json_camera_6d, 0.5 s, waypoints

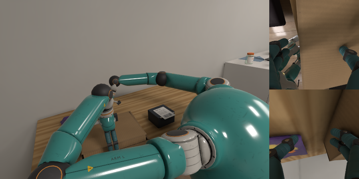R -200 171 940, -34 94 2, 41 17 -90, 66, tips 0 -42 146, 12 41 147, -12 41 147. L -101 220 652, 6 88 48, -34 -44 84, 105, tips 0 62 145, 12 -60 146, -12 -61 147. Base. Camera 1362, -9 -92 -39
{"right": {"position": [-0.200, 0.171, 0.940], "rotation": [0.847, 0.295, 0.442, 0.409, 0.169, -0.897], "gripper": 0.066, "thumb": [0.000, -0.042, 0.146], "index": [0.012, 0.041, 0.147], "middle": [-0.012, 0.041, 0.147]}, "left": {"position": [-0.101, 0.220, 0.652], "rotation": [-0.940, 0.210, -0.269, -0.336, -0.435, 0.835], "gripper": 0.105, "thumb": [0.000, 0.062, 0.145], "index": [0.012, -0.060, 0.146], "middle": [-0.012, -0.061, 0.147]}, "base": [0.000, 0.000, 0.000]}

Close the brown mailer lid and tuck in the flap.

{"right": {"position": [-0.200, 0.171, 0.940], "rotation": [0.847, 0.295, 0.442, 0.409, 0.168, -0.897], "gripper": 0.066, "thumb": [0.000, -0.042, 0.146], "index": [0.012, 0.041, 0.147], "middle": [-0.012, 0.041, 0.147]}, "left": {"position": [-0.100, 0.227, 0.654], "rotation": [-0.940, 0.206, -0.271, -0.335, -0.421, 0.843], "gripper": 0.103, "thumb": [0.000, 0.060, 0.146], "index": [0.012, -0.060, 0.146], "middle": [-0.012, -0.060, 0.147]}, "base": [0.000, 0.000, 0.000]}
